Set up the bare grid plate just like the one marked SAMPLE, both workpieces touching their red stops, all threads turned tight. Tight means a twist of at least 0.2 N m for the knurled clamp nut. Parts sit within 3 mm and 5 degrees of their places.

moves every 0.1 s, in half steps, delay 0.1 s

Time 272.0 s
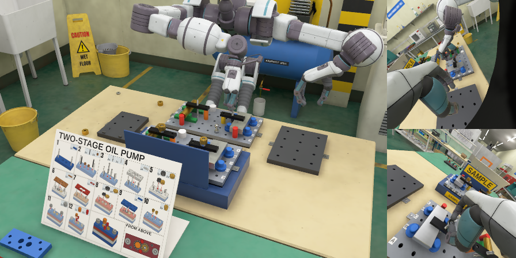C534 R538695578498600497466496406005t525539633i527573636m509555579e445625656 L609672553500600500598500481040t521472653i533412655m509412655e681651638

R500506500e504496500 Le502498504
R500506500
R500504500
R498514501
R499516498
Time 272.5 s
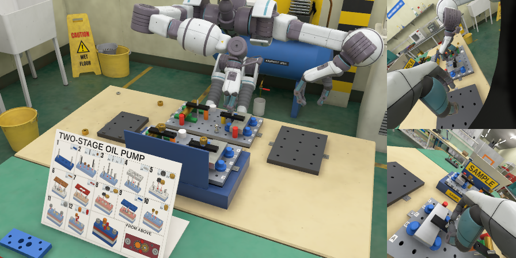C534 R538697579498600499466498406005t525539633i527573636m509555579e445625655 L609672553500600500598500481040t521472653i533412655m509412655e681651638

R500520500
R500520500
R500518500
R500516500
R500510500
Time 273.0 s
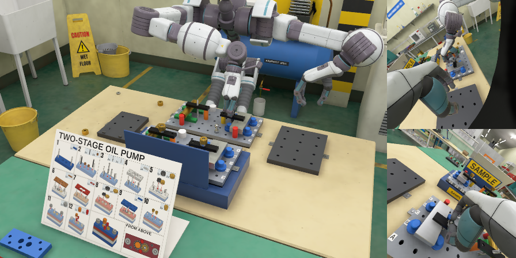C534 R538701578498600499466498406005t525539633i527573636m509555579e445628655 L609672553500600500598500481040t521472653i533412655m509412655e681651638

hold
hold
Rt500509496i502490495
Rt500503499i501497499
Rt500499500i500501500
hold
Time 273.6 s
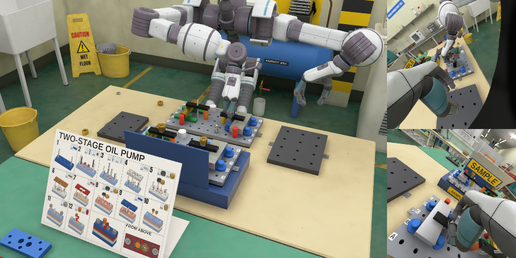C534 R538702578498600499466498406005t524539633i527573636m509555579e445629654 L609672553500600500598500481040t521472653i533412655m509412655e681651638

Rt500498500
Rt500498500i499502500
Rt500496500i499504500
Rt500494500i499508499m500499504
Rt500493500i499509499m500498508
Rt500496500m500498509
